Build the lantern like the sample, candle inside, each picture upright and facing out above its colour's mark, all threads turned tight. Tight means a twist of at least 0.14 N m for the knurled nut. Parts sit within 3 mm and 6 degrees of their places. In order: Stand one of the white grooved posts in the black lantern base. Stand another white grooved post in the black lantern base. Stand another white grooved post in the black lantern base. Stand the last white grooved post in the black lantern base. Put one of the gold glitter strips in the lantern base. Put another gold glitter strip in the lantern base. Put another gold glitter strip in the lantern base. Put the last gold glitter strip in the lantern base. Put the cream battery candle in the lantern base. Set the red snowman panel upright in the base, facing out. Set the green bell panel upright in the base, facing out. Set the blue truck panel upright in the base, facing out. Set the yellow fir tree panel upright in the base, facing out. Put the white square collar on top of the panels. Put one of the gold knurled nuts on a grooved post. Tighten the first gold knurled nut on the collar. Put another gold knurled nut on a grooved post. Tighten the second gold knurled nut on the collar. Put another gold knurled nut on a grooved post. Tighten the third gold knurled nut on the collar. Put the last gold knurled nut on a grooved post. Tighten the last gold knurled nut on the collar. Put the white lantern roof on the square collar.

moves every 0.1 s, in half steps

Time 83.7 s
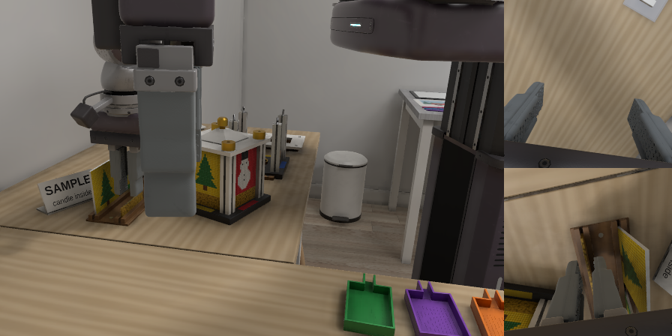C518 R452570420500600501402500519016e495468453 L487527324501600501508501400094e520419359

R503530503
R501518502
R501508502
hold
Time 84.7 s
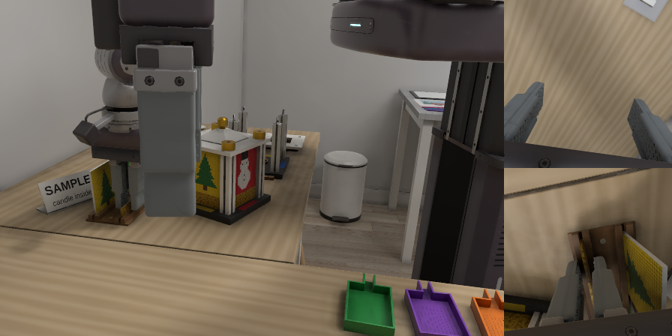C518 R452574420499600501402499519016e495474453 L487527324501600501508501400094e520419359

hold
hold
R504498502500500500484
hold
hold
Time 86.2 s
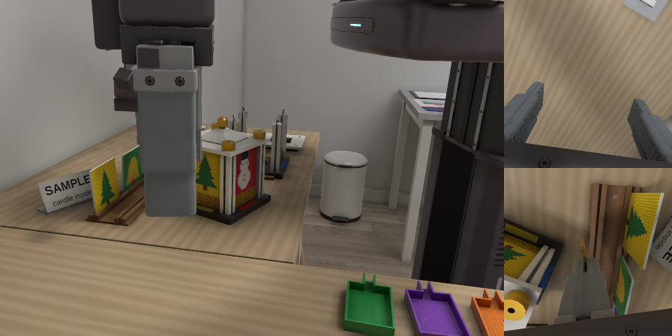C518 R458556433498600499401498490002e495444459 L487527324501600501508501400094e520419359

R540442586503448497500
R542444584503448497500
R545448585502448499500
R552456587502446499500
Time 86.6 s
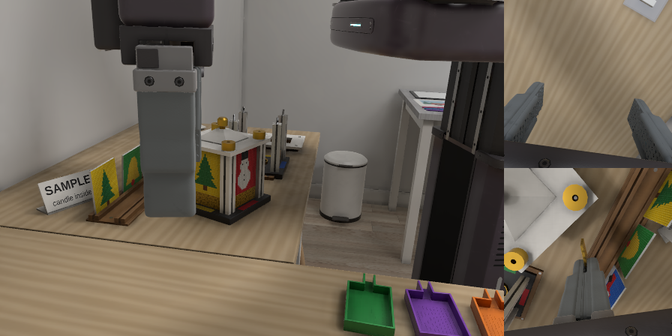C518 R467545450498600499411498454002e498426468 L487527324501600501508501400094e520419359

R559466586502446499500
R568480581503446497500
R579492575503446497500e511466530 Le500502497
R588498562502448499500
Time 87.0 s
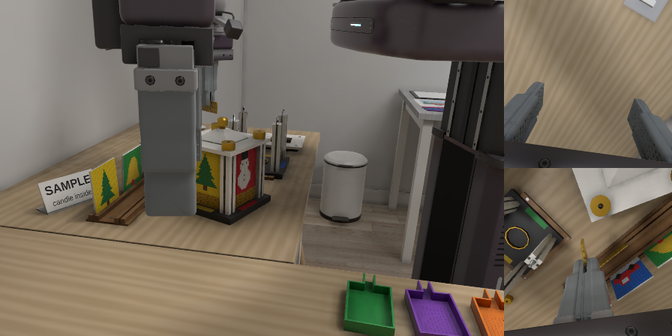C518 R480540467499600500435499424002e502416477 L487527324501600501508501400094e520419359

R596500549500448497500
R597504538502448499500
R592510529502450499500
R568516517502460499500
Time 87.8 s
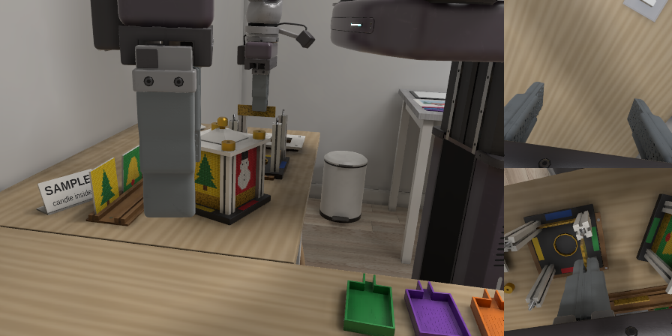C518 R505544476500600500480500402002e505416476 L487527324501600501508501400094e520419359

hold
R502502499502502509500
R500508497504502517500
R500508500504502515500
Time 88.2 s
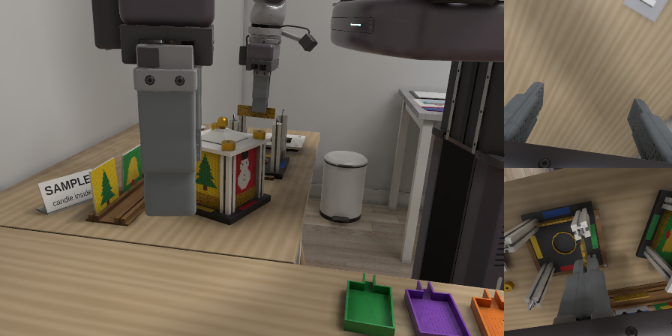C518 R504545475494600501479500402002e506417474 L487527324501600501508501400094e520419359

hold
R500504503500502503500
R500506503
R503506503
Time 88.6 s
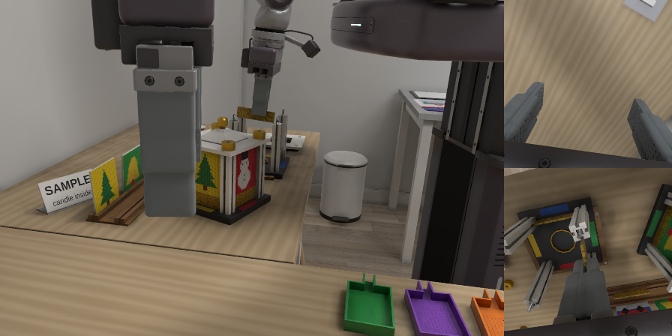C518 R504546475491600502478500402002e506419472 L487527324501600501508501400094e520419359

R504504502500498500500
R504504502499498498500
R504502502
R504502502498500494500
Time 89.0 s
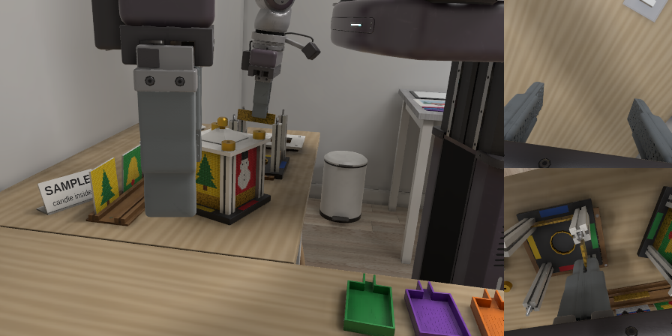C518 R505547475492600502479500402002e505420472 L487527324501600501508501400094e520419359

R503502500498500491500
R501502502498502491500
R500502503499502493500
R500502503499500496500
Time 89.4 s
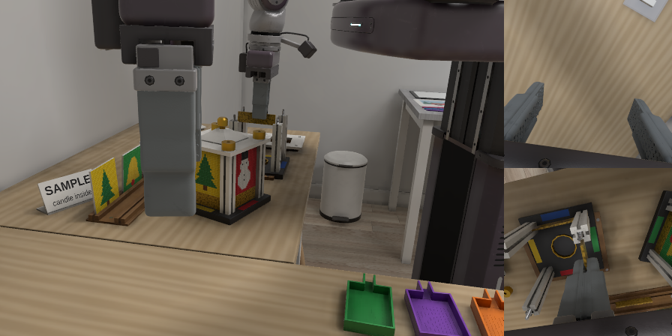C518 R505548475498600501478500402002e504420474 L487527324501600501508501400094e520419359

R500502503
R500500503499500498500
hold
hold
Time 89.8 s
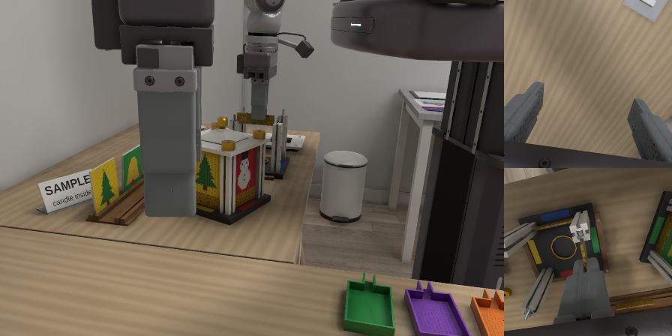C518 R504548475500600500479500402002e503421475 L487527324501600501508501400094e520419359

hold
R501524502
R501550502
R501570502
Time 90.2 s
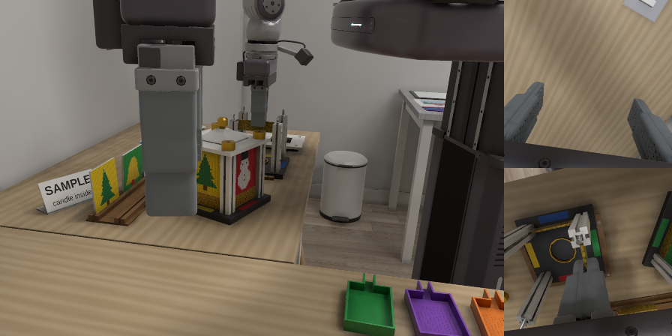C518 R504553475500600500479500402002e500426473 L487527324501600501508501400094e520419359

R501578502
R501574502
R503562503
R503540503
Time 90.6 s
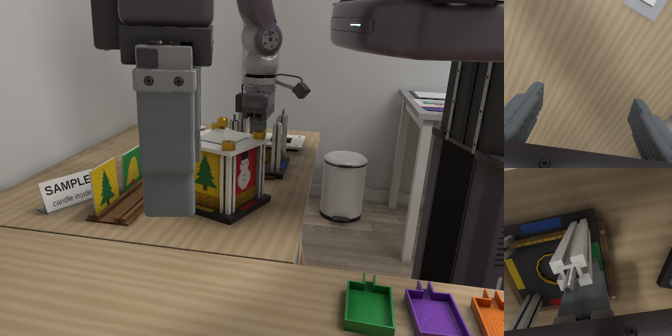C518 R504569475500600500479500402002e495442470 L487527324501600501508501400094e520419359

R504522502
R501508502
hold
hold
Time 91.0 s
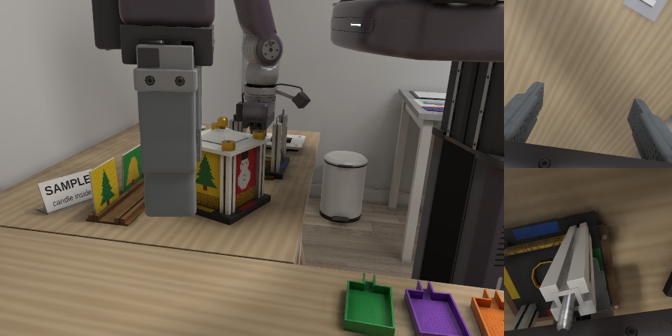C518 R504572476500600500479500402002e494446470 L487527324501600501508501400094e520419359

hold
hold
R501498502500500500511
hold
hold
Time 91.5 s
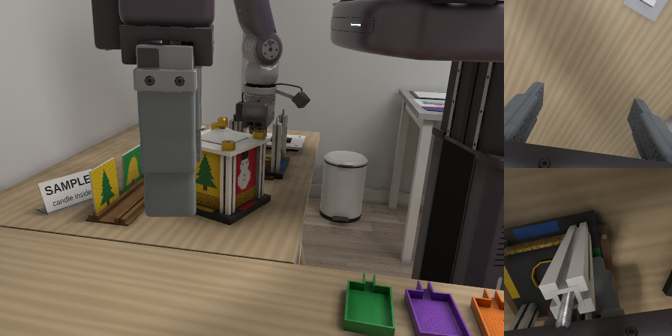C518 R504572476500600500479500402013e494445470 L487527324501600501508501400094e520419359

hold
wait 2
R501476502500500500503
R501448502500496500500
R497422500500484500500
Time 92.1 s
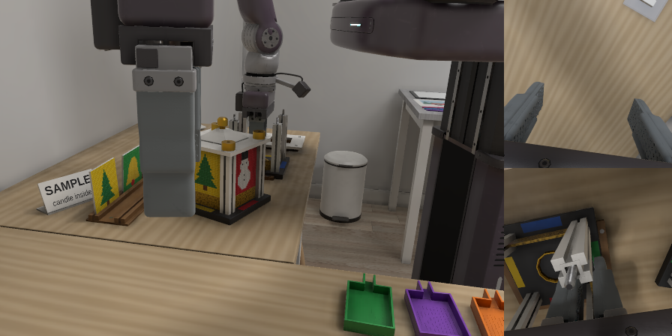C518 R504565475500600500481500402016e496440471 L487527324501600501508501400094e520419359

R492404499500468500500
R482394499500450500500
R468398498502434499500
R443422492502422499500
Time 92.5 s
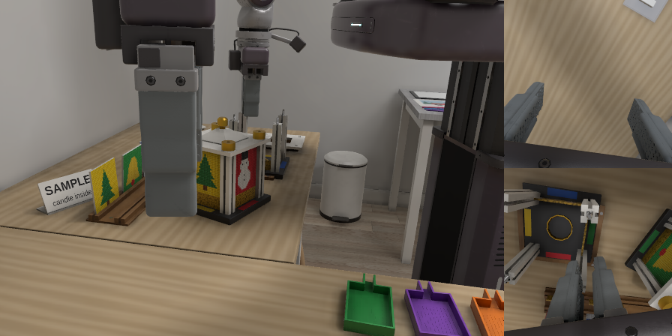C518 R500546475499600500513500401016e503419476 L487527324501600501508501400094e520419359

R419452488502418499500
R408496487502420499500
R406532485500422500500
R413558488500424500500
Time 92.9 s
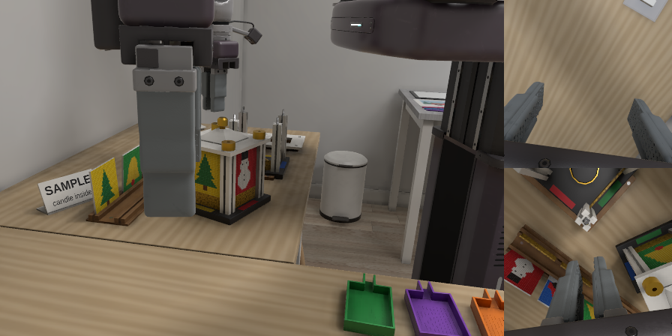C518 R479545471501600500571500429016e500419479 L487527324501600501508501400094e520419359

R420570490500426500500
R428574491498430501500
R437574492500434503500
R452558495500450503500
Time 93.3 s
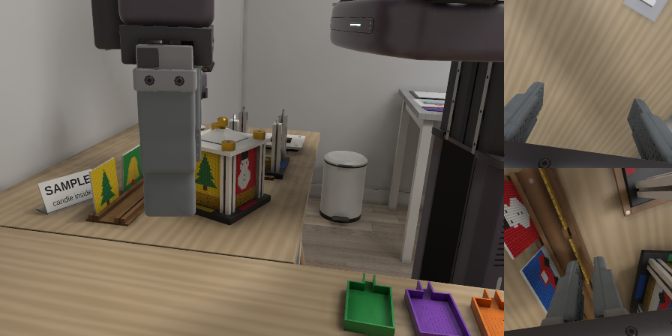C518 R465561469501600500596499471016e489436478 L487527324501600501508501400094e520419359

R469538497500468503500
R486518498500484503500
hold
hold
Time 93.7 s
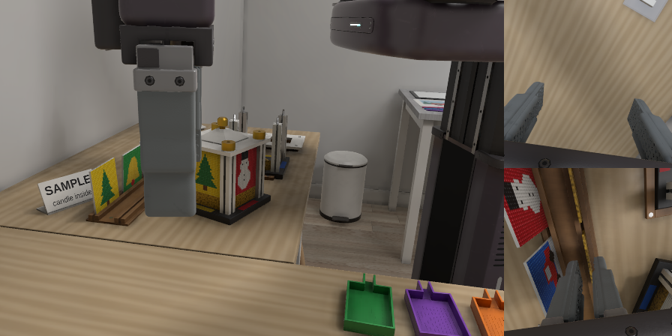C518 R462564468500600500598500481016e487442477 L487527324501600501508501400094e520419359

R503498503
R501500504
R501512502
R500526500
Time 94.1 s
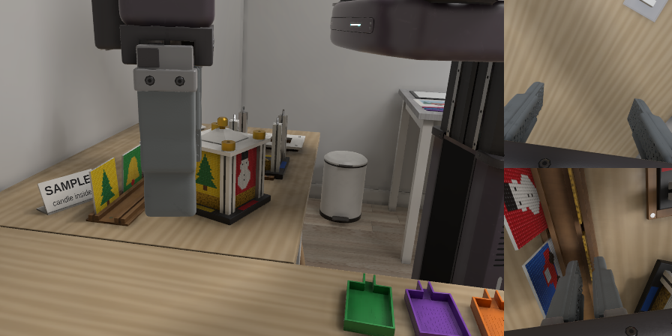C518 R462566468500600500598500481016e487443477 L487527324501600501508501400094e520419359

R503536500
R501538502
R501530502
R501518502
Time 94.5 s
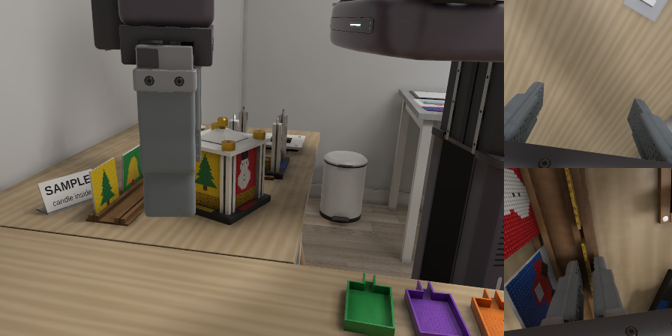C518 R461573468500600500598500481016e486450477 L487527324501600501508501400094e520419359

R504508502
hold
R501498502
hold
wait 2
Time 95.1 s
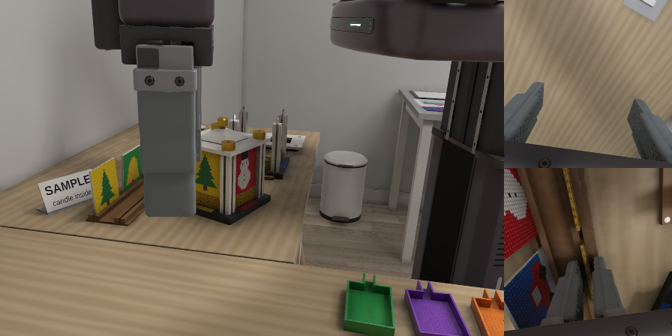C518 R461574468500600500598500481016e485451477 L487527324501600501508501400094e520419359

R501498502500500500484
hold
hold
hold
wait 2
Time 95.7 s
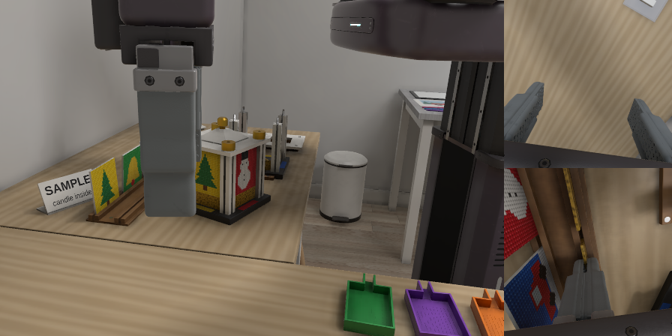C518 R461574468500600500598500481002e485451477 L487527324501600501508501400094e520419359

R503478503
R505454503
R517432512
R533420522
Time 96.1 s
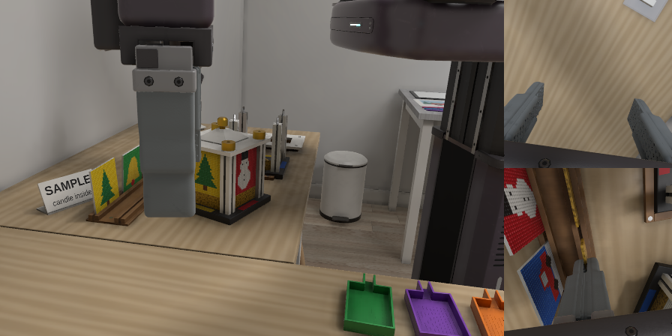C518 R463564470500600500598500481002e487443478 L487527324501600501508501400094e520419359

R543416532
R550418537
R557424542
R562430545
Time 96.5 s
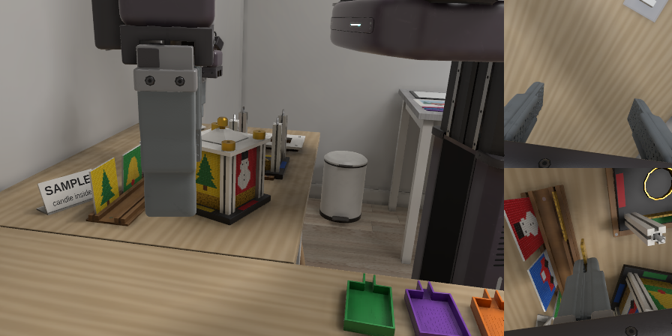C518 R474547477499600500598501481002e494425483 L487527324501600501508501400094e520419359

R570444549
R575460552
R577482554
R571502550
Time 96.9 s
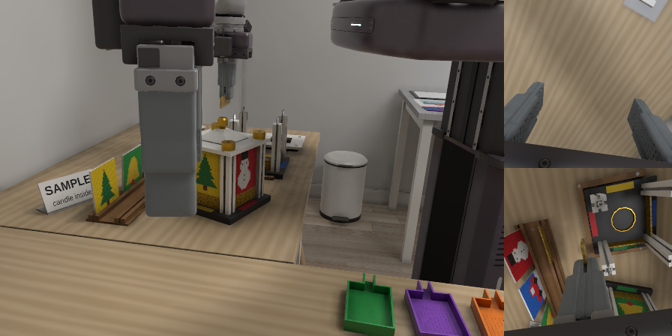C518 R489540487500600500598500481002e502414489 L487527324501600501508501400094e520419359

R552516536e487508516 Le502502499
R528518522500502500500e482514509
R510512510
R505504503
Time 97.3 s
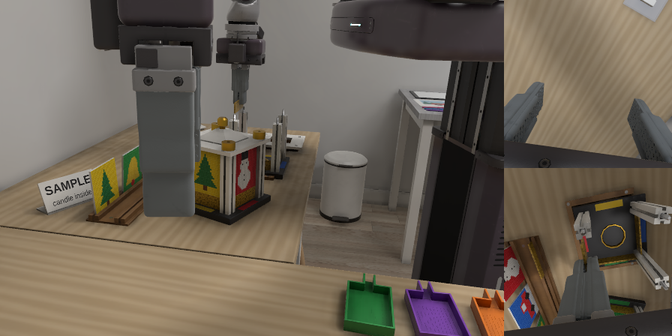C518 R494543491500600500598500480002e499416492 L487527324501600501508501400094e520420359

hold
hold
R500502503496500501500e496504508
R500506503490500500500e493508516
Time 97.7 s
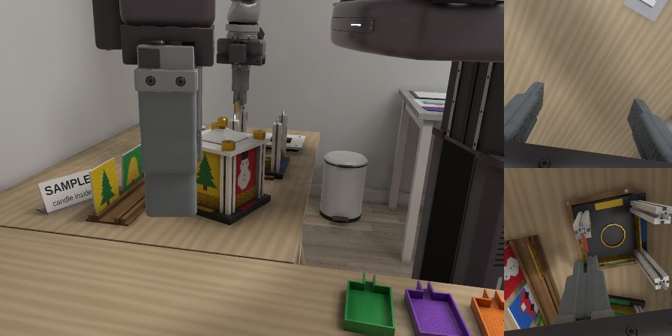C518 R494544491500600498598500480002e499416492 L487527324501600501508501400094e520419359

R501508502487500500500
R503506500488500502500
R504504502
R504504502
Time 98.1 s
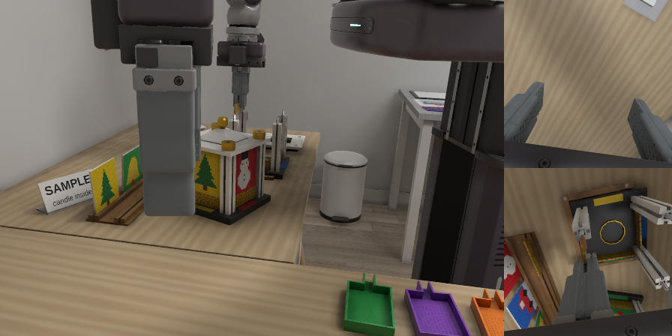C518 R494545491499600492598499480002e497418496 L487527324501600501508501400094e520420359

R501506502500498500500
R501506502
R501504502500500500500
R503504503
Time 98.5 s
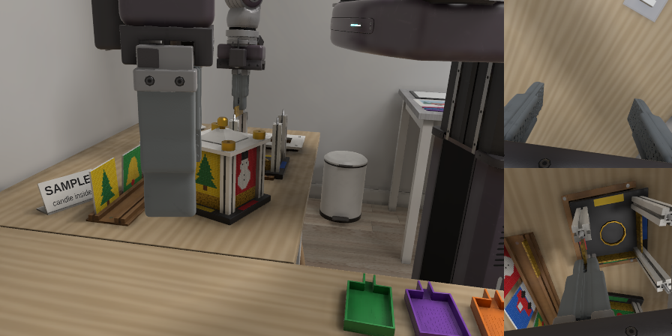C518 R494547491499600492598499480002e496419496 L487527324501600501508501400094e520420359

R504502505
R502502506504502499500
R501502504509502498500
R501502502510500500500
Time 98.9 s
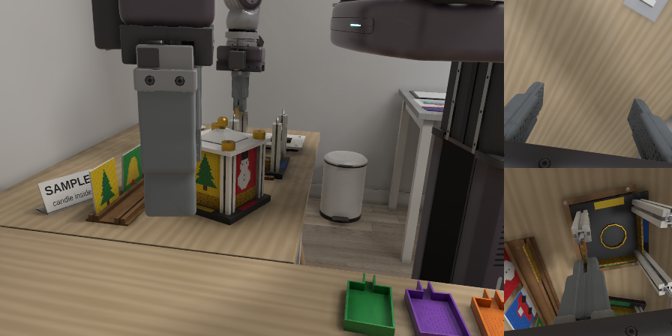C518 R494547491500600496598499479002e497420495 L487527324501600501508501400094e520420359

R502500499507498499500
R503502497504498499500
R503504500504500499500
R503502500
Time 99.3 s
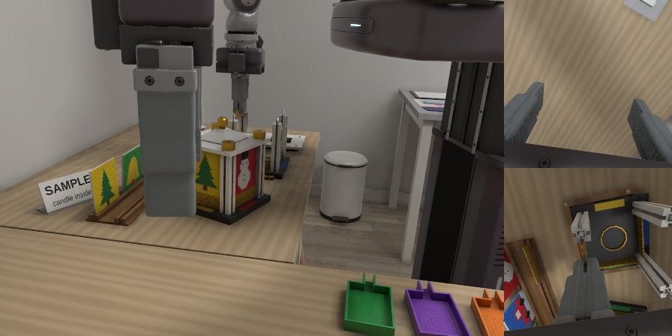C518 R494548491501600500598499480002e501421492 L487527324501600501508501400094e520420359

hold
hold
hold
hold
